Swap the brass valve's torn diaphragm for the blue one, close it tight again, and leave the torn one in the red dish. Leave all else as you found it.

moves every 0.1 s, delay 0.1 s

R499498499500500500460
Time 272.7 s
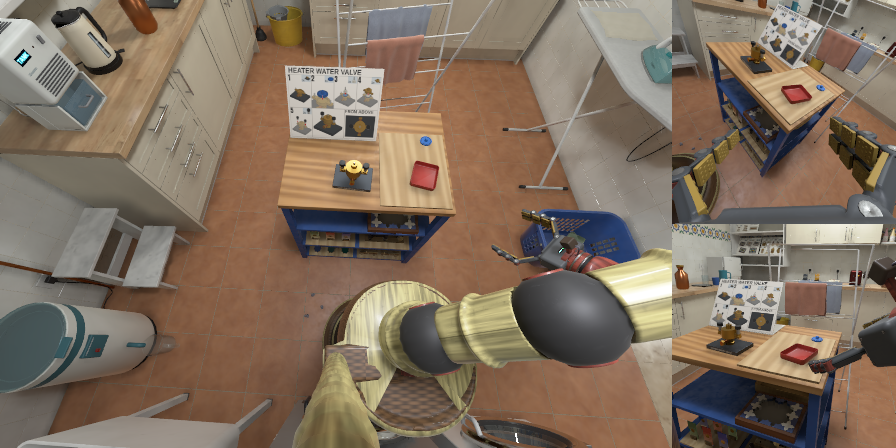C566 R641682326452552571567469567132e625555264

R496496501499500500460
R491492505497500501460
R480490513492499503500
R469490522487498504500
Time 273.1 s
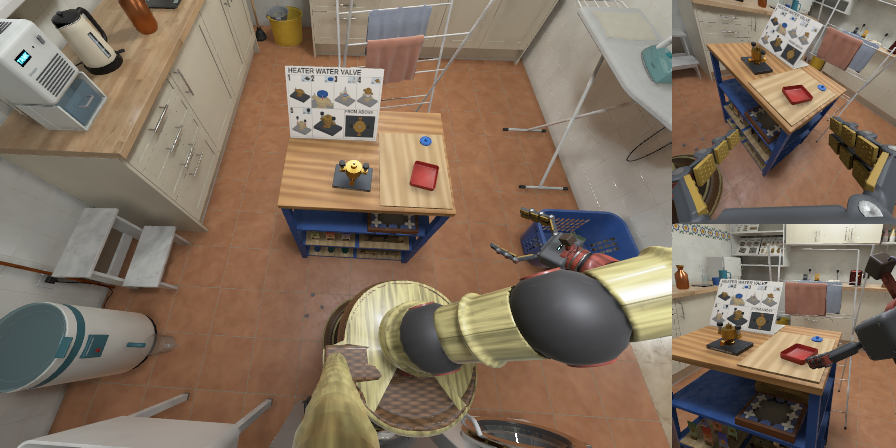C566 R637680329451554568568474569131e621552267

R458492530482498504500
R450494535479499504460
R446496538478500503460
R445497539478501501460
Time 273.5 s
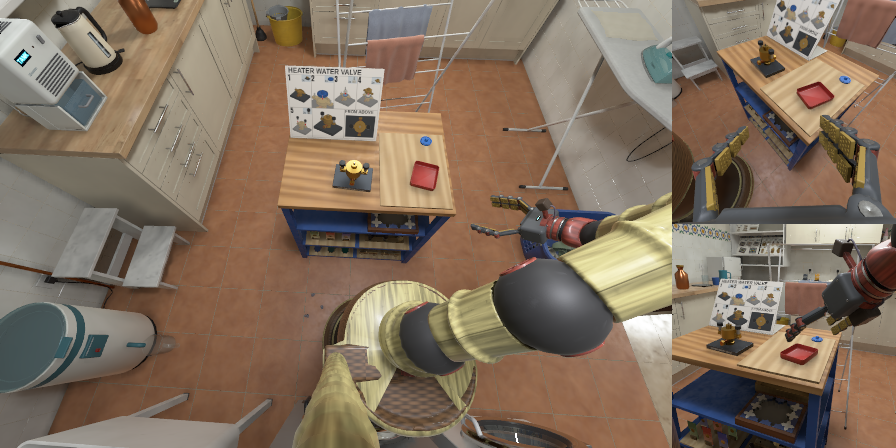C567 R618679342447569550567499574100e607543279

R445498540478502499460
R445499540479503497460
R445500540481504496460
R445500540482504494461
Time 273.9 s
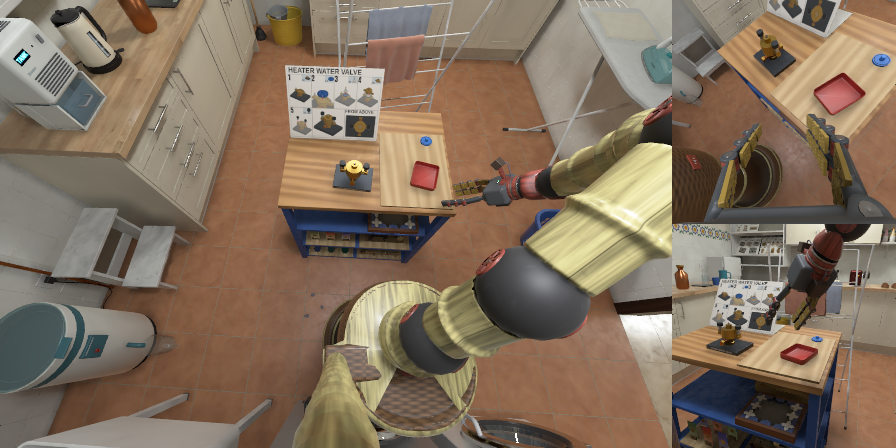C567 R593679361452584525571521567059e590538291

R446502540484505492500
R446502541486506491500
R445504540487508490500
R445504541489508489500
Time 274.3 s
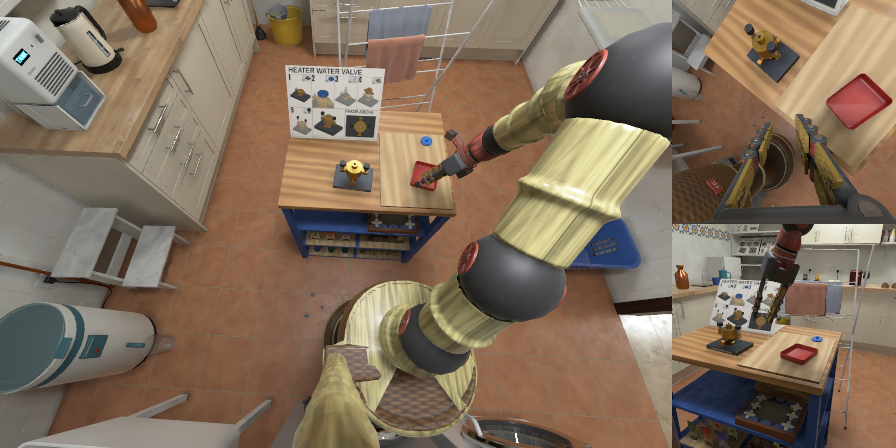C567 R574681376464593511578524557034e574539303

R445506541491508488500
R446507541493508487500
R448509539495508488500
R451510536496508488500
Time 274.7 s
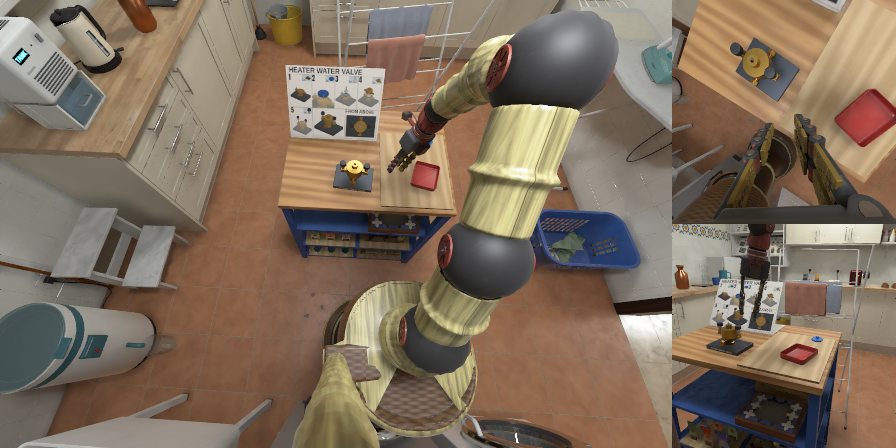C567 R552685392483598502587515546034e558544315

R458511531498507489500
R465511527499506491500
R473513520500505493500
R480513515501504495500
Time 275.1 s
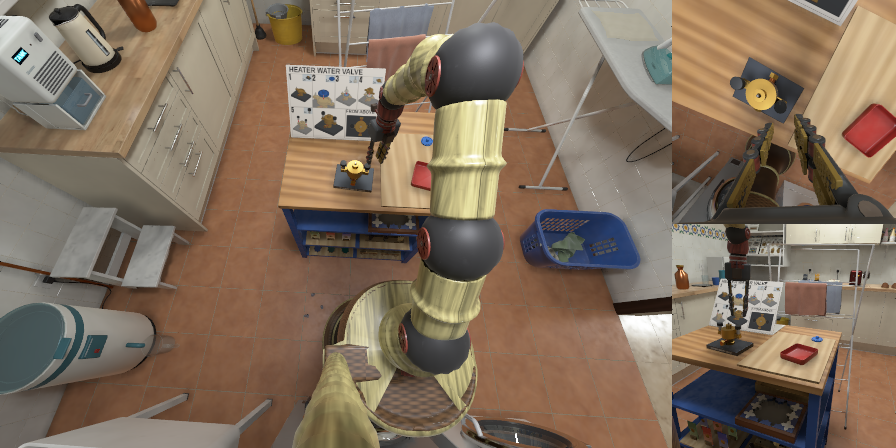C567 R537690404497600499592503538034e546552324

R488512509501503497500
R495509505
R499506501
R501502499501500500500
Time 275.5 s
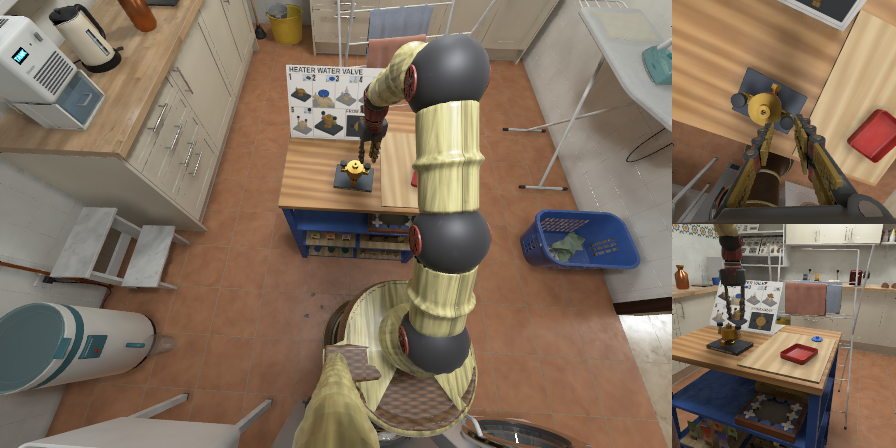C567 R534695407500600500593500536034e543556327

hold
hold
R501499499
hold
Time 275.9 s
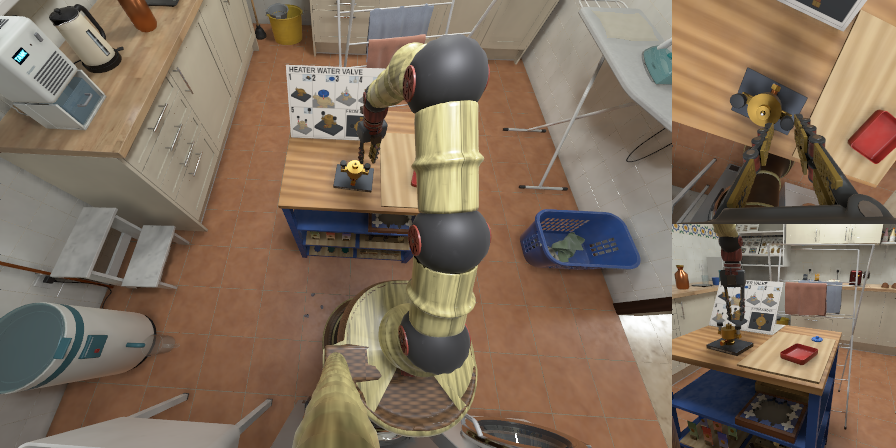C567 R534695407500600500593500536034e543556328

R501499499
hold
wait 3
R502497498
hold
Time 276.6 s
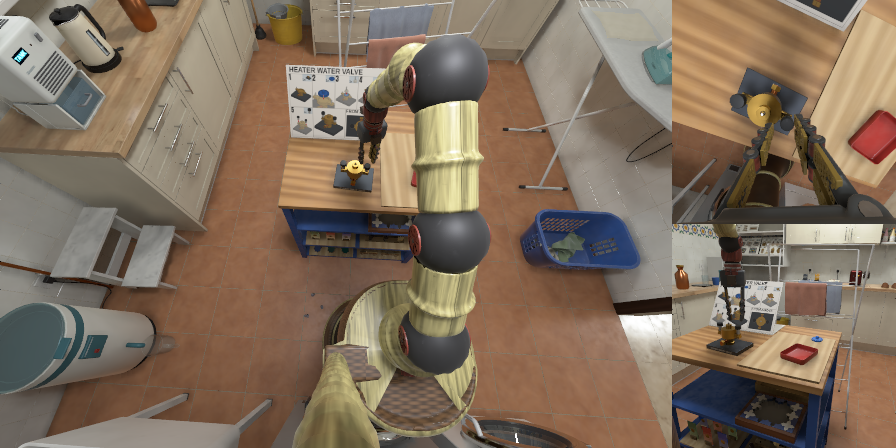C567 R534695406500600500593500536034e543556327

R502497498
hold
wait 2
R504508497
R507517496
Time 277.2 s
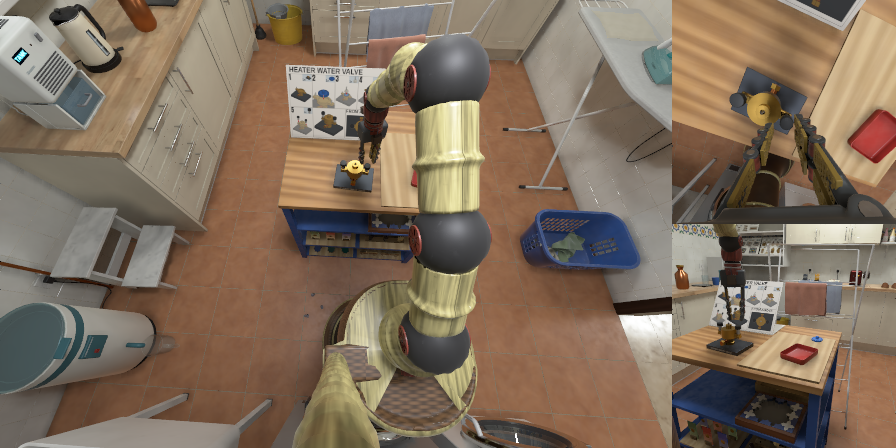C567 R534695406500600500593500536034e543556328

R506522496
R503518498500500500481
R501511498
R500504498
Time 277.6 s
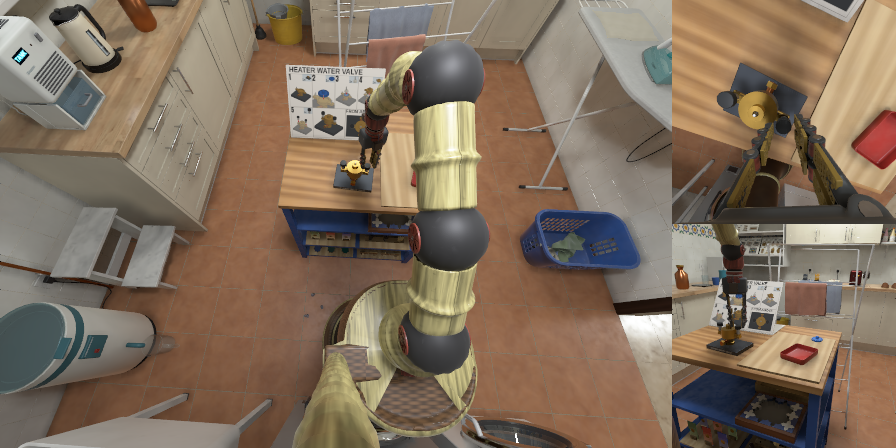C567 R535704405500600500593500536033e543560331

hold
R501499499500498501500
R501498499500488501500
R501498499500475500500
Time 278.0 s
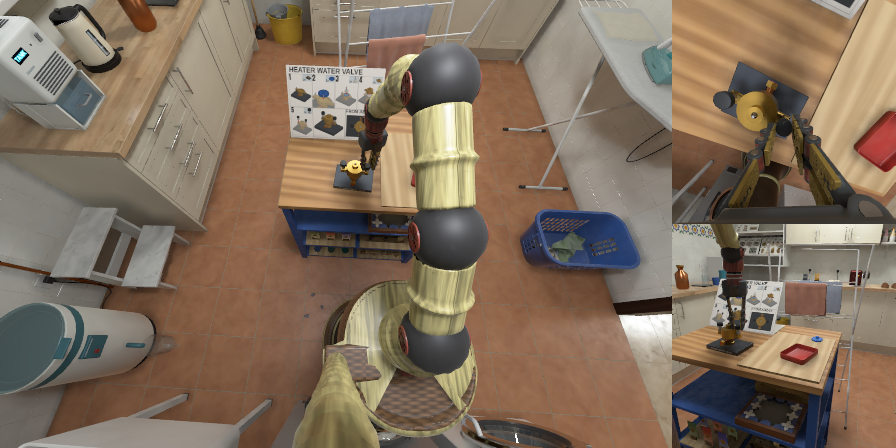C567 R535704406500600500591500541025e543561331

R501498499500459500500
R501498499500448500500
R501498498500443500500
R500498498500442500500
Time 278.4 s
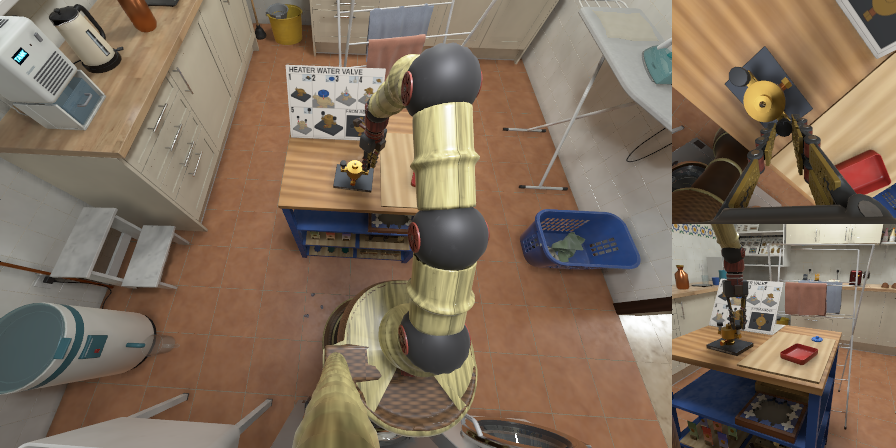C567 R536704406500600500545500589025e543561331

R500498498500442500500
R500498498500442500500
R500498497500442500500
R500498497500442500500
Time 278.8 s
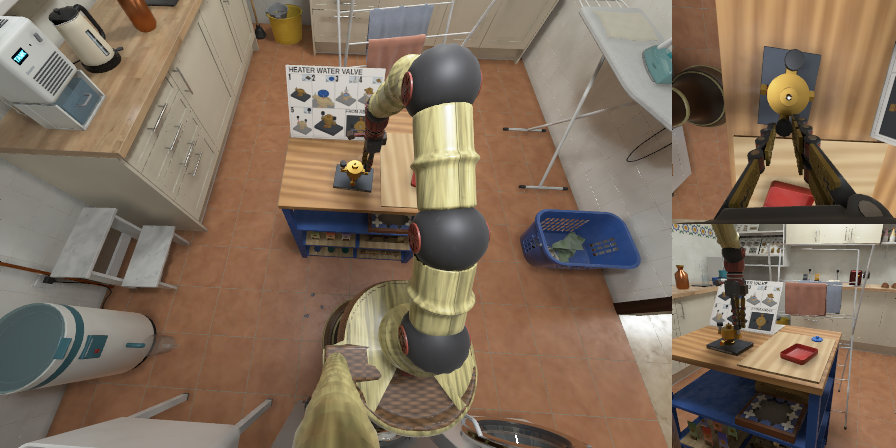C567 R535704406500600500475500597025e543561330

R500498497500442500500
R500498496500442500500
R500498496500443500500
R500498496499443500500
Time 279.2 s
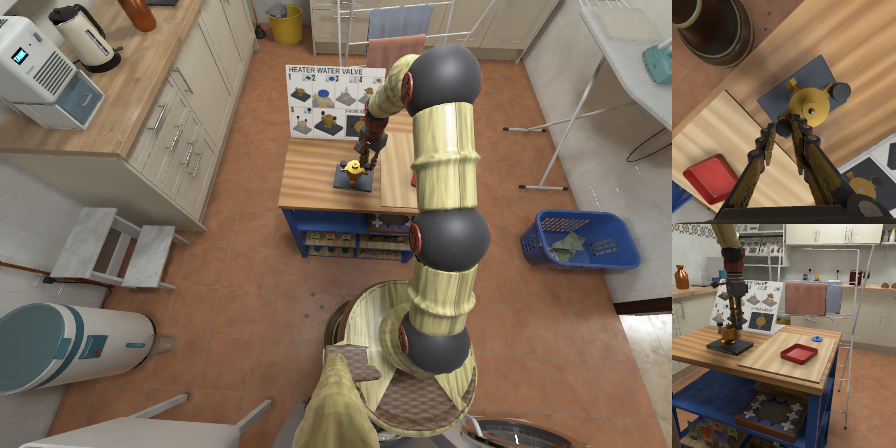C567 R535704406500600501408500538025e543560329

R501498496499442500500
R501498496499442499500
R501498495499442499500
R502498495499442499500
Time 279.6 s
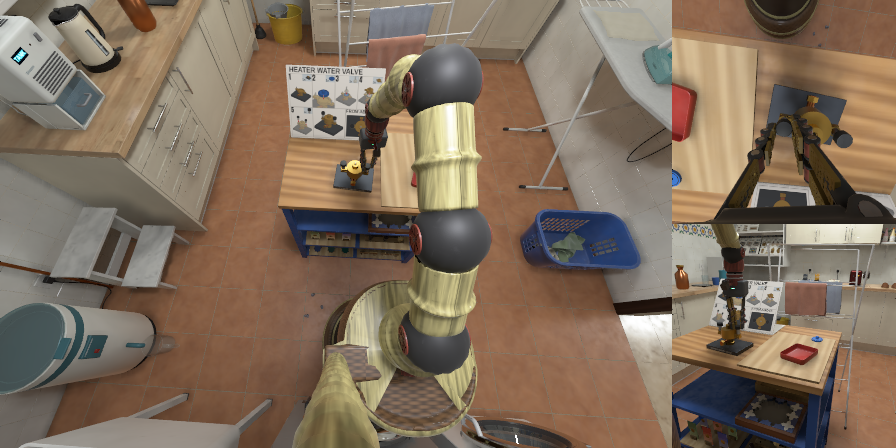C567 R535704406499600501409500458025e544561329

R502498496499442499500
R502498496500442499500
R502498496500442498500
R503498496500442498500
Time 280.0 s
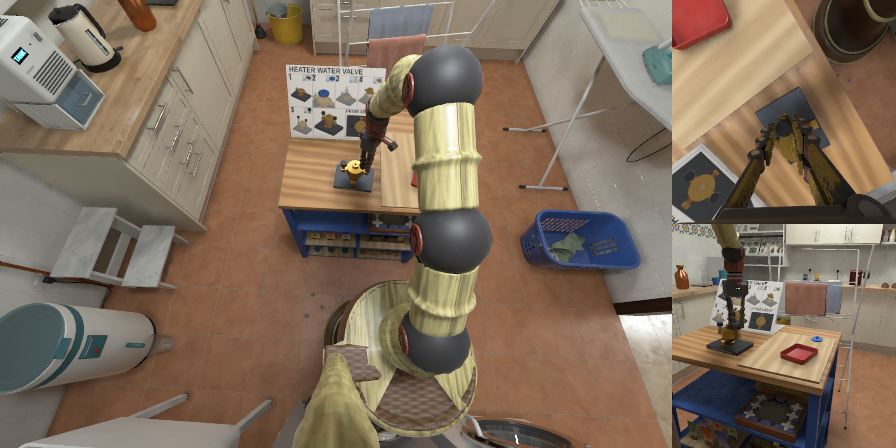C567 R535704406499600500459500409025e544561329

R503498496500442499500
R503498497500442499500
R503498497500442499500
R503498497500442499500
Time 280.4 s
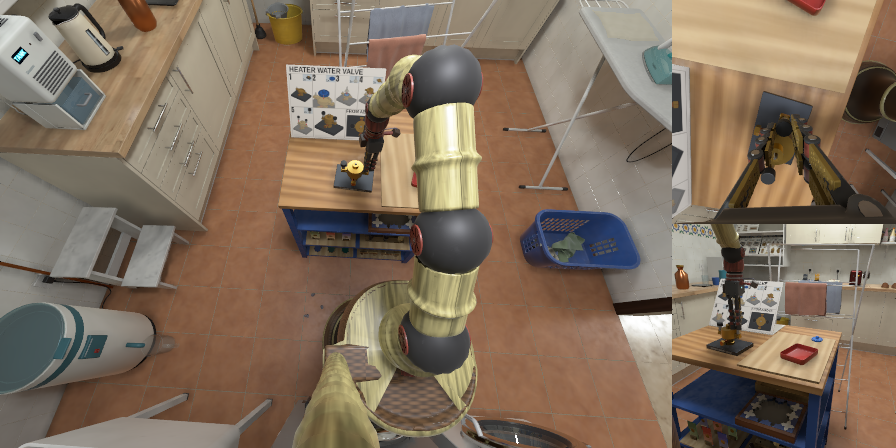C567 R535704405500600500549500413025e544561330

R503498498500442499500
R503498498500444499510
R503498498501453499509
R502498498501466499500
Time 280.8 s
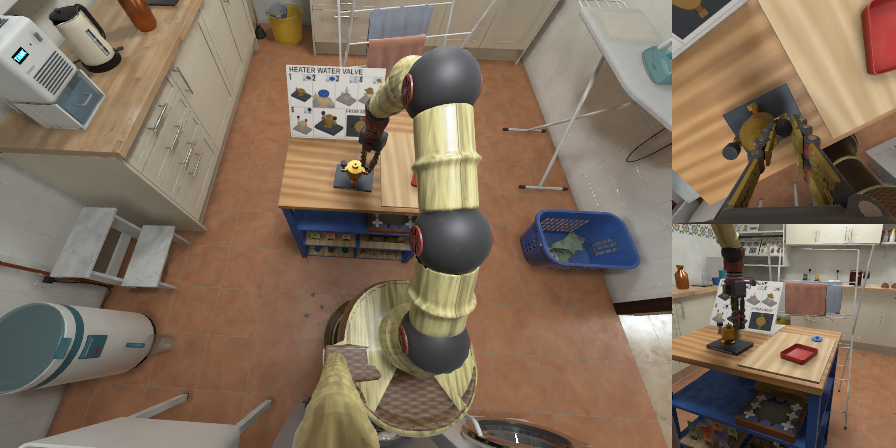C567 R535704405500600500593500464025e544561330

R502498499500492499500
R501499499500518500500
R501499500500540500500
R501499499500553500500
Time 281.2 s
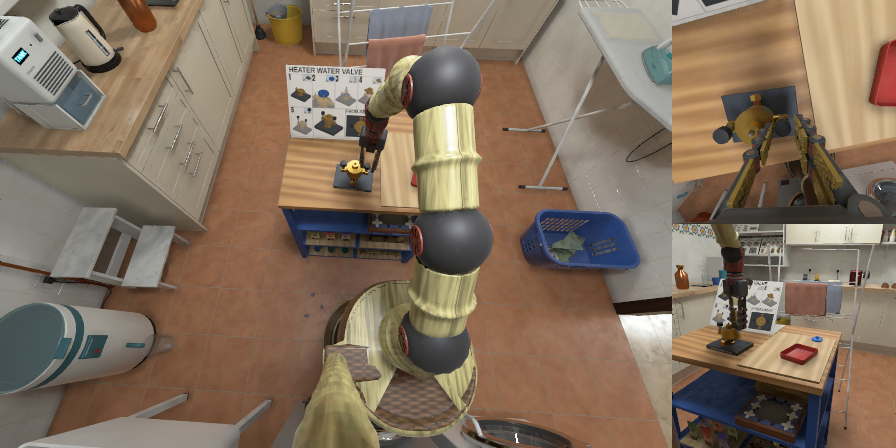C567 R535704406500600500590500457034e543561330

R501498499500558500500
R501498498500559501500
R501498498500559501500
R501498498500558500500
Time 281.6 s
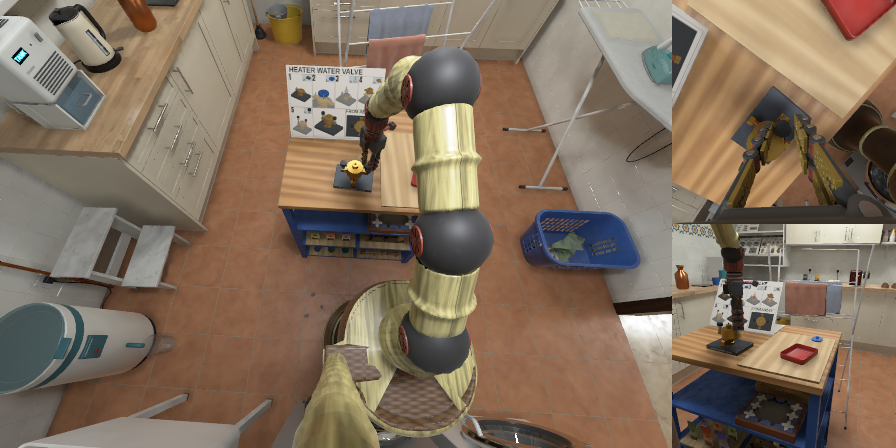C567 R536704406500600500539500408034e544561330

R501498499500558500500
R501498500500559500500
R501499499500559500500
R501498499500558500500
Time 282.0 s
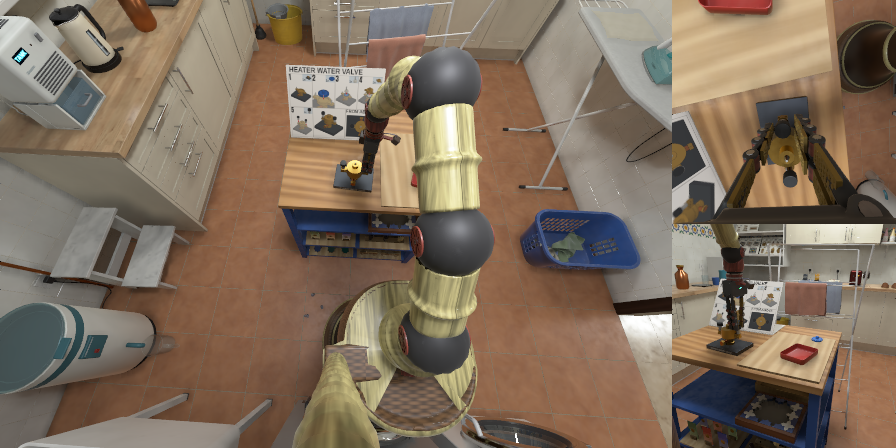C567 R536704406500600500448500414034e543562330

R501498499501558501500
R501497499501559501500
R501498498500559501500
R501498499500558500500
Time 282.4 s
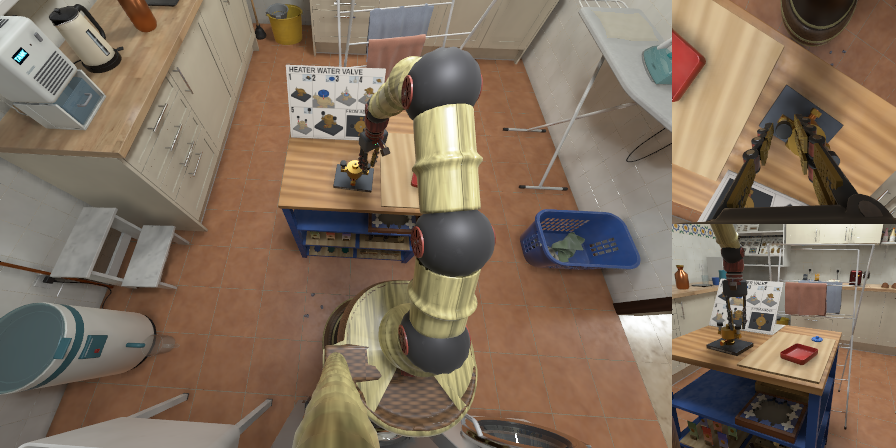C567 R535704405500600500402500481034e544561330

R501499499500558500500
R500499499500558501500
R501498499500559501500
R501498499500559501500
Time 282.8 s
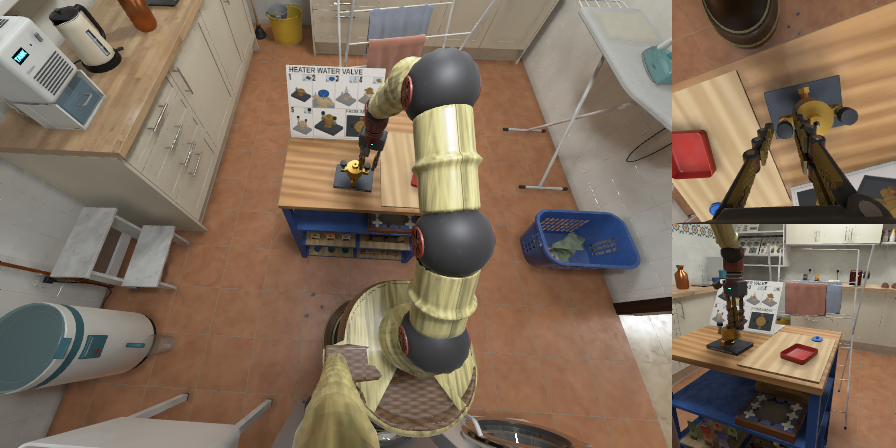C567 R535704406500600500420500560034e544562330

R501498499500559500500
R501498499500558500500
R501498499500558500500
R501498499500557501481
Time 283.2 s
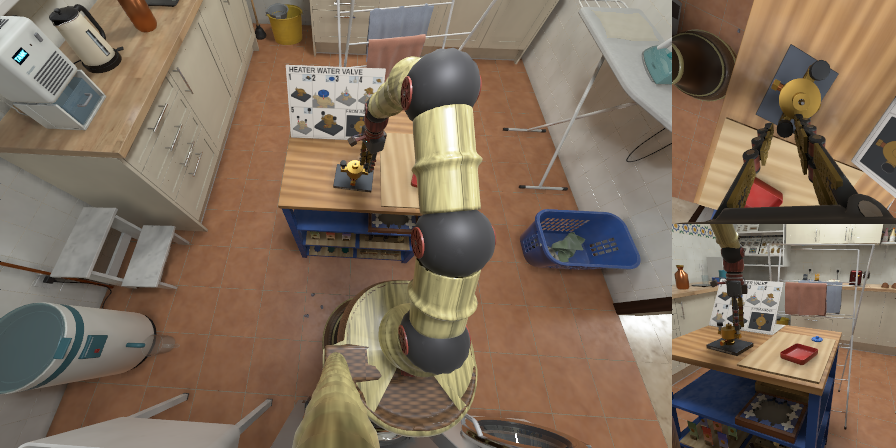C567 R535704406500600500480500598034e543562330

R501498499500548501500
R501498499501536500500
R501498499501520500500
R500498498500508500500
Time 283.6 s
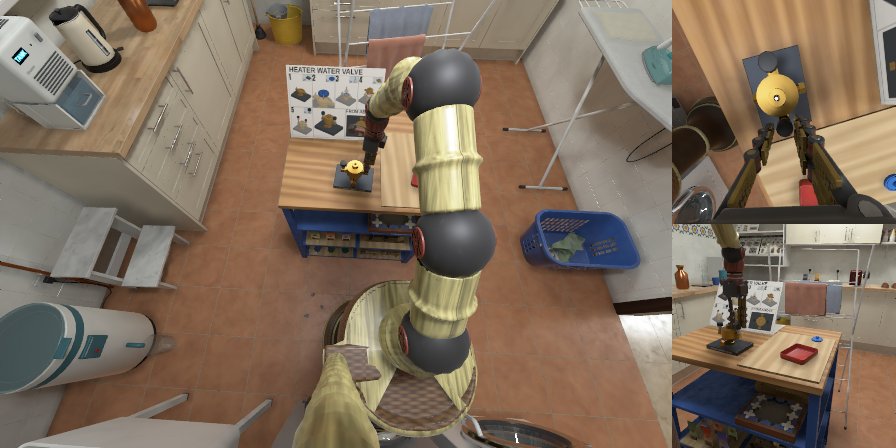C567 R535704406500600501542499591026e543562329

hold
hold
hold
hold
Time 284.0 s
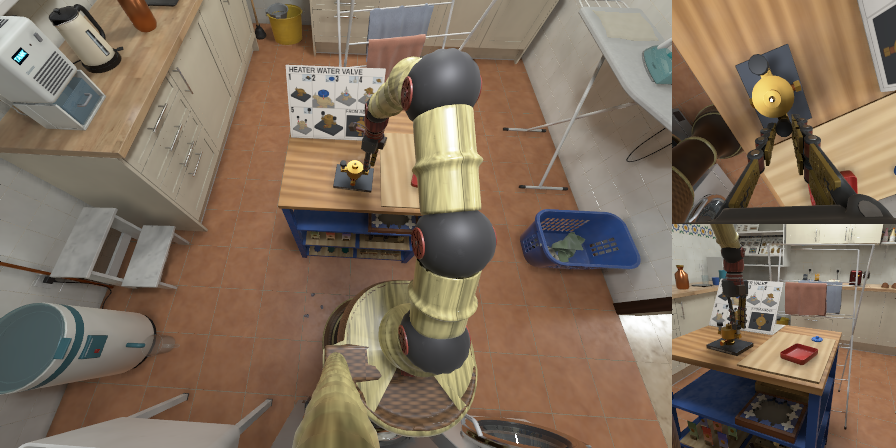C567 R535704405500600500544500590025e543562329

R501498498500487500500
R501498498500472500500
R501498498500457500500
R500498498500447500500
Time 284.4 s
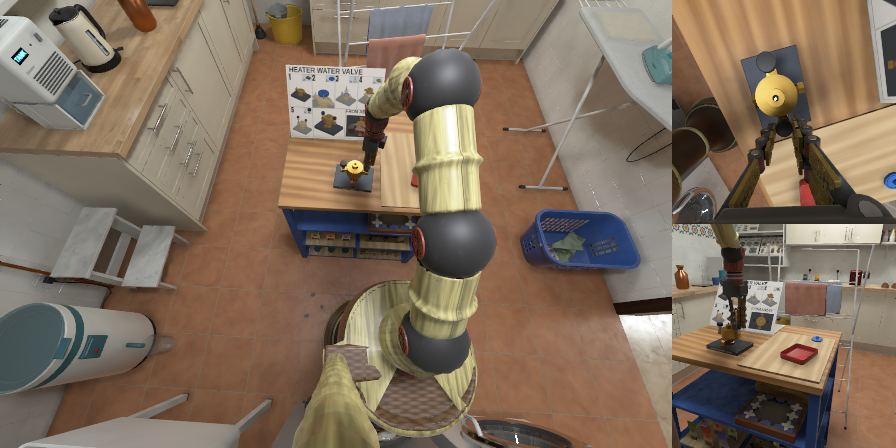C567 R536704406500600500511500599025e544562329

R500498498500442500500
R500498497500440500500
R500498497500440499500
R500498497500440499500
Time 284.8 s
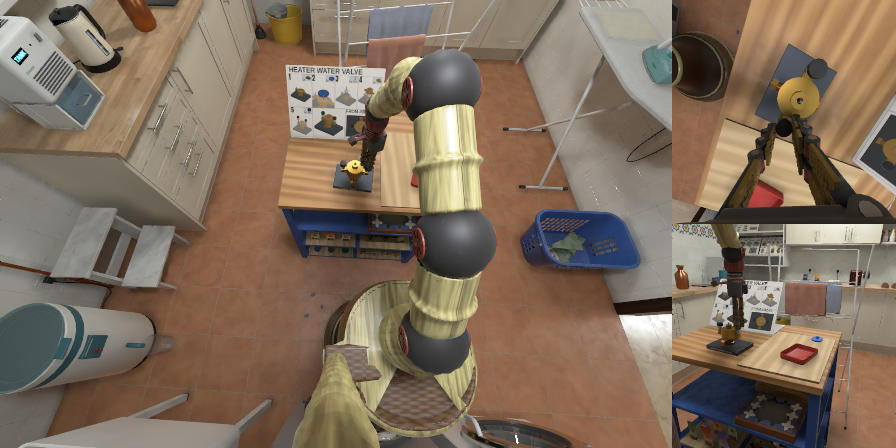C567 R535704406500600501443499582025e543562329

R501498497499440500500
R501498497499440500500
R501498497499441499500
R501498496499441499500
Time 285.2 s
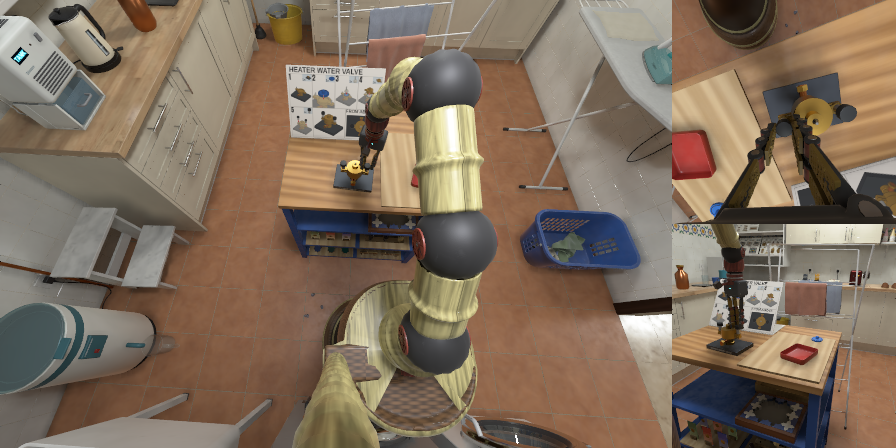C567 R535704406500600501401499513025e544562328

R501498496499440499500
R502498496500440499500
R502498496500440498500
R502498497500440498500
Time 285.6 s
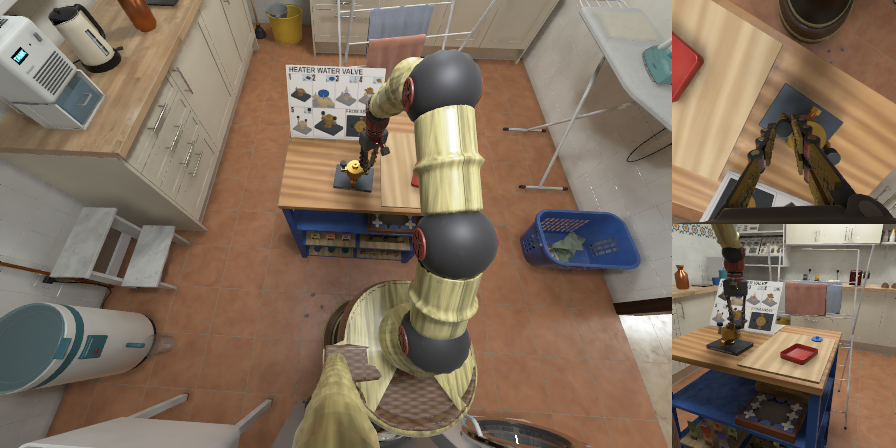C567 R535704406499600501423499436025e544562328

R502498497500440498500
R502498497500440499500
R503498497500440499500
R503498497501440499500
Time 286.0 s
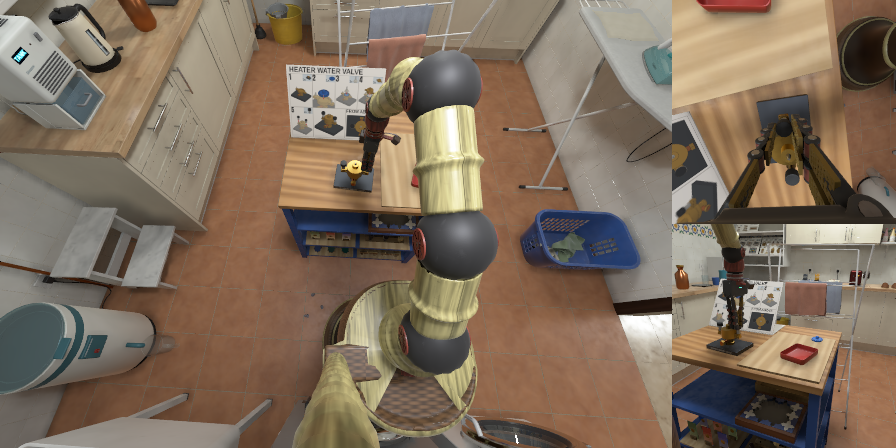C567 R535704406499600500507500400025e544562329

R503498498501440499500
R503498498501440499500
R503498498501440499500
R503498498501442499510
